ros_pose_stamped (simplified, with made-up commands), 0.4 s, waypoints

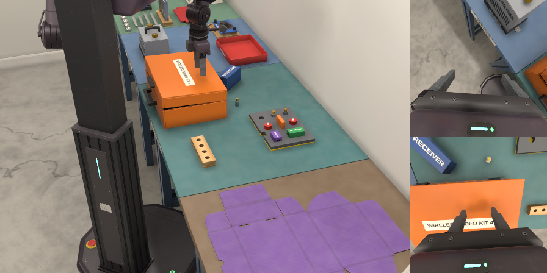R 285 -161 958, 0 0 -100, -75 -67 0, 57. L 338 337 970, 34 0 -94, 0 -100 0, 110. Base. Camera -1229 -908 1817, 74 36 -57, 42 -91 -3
right_pose: {position: {x: 0.2852, y: -0.1614, z: 0.9578}, orientation: {x: -0.912, y: 0.409, z: 0.003, w: 0.001}}
right_gripper: {position: 0.0570}
left_pose: {position: {x: 0.3379, y: 0.3366, z: 0.9695}, orientation: {x: 0.985, y: -0.001, z: 0.172, w: 0.001}}
left_gripper: {position: 0.1100}
base: {forward: 0.0000, left: 0.0000, turn_left: 0.000}

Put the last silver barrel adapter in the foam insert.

right_pose: {position: {x: 0.3244, y: -0.2568, z: 0.9371}, orientation: {x: -0.915, y: 0.403, z: 0.002, w: 0.000}}
right_gripper: {position: 0.0323}
left_pose: {position: {x: 0.3379, y: 0.3365, z: 0.9694}, orientation: {x: 0.985, y: -0.001, z: 0.172, w: 0.002}}
base: {forward: -0.0002, left: 0.0000, turn_left: 0.000}
